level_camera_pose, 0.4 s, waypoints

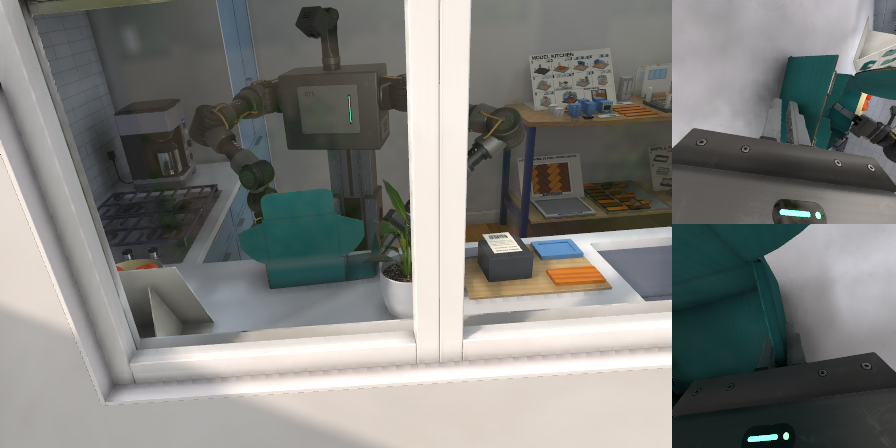R -265 747 1282, 1 94 -34, -100 0 -5, 8. L 75 734 1309, -66 65 -38, -68 -73 -5, 9. Base. Camera 779, -4 43 90, 100 9 0
R434687570501594466400500495008 L519684577434565462432427495009 B500500500

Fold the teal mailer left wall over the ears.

R434687570503594466400501495004 L512679577434565462432427495065
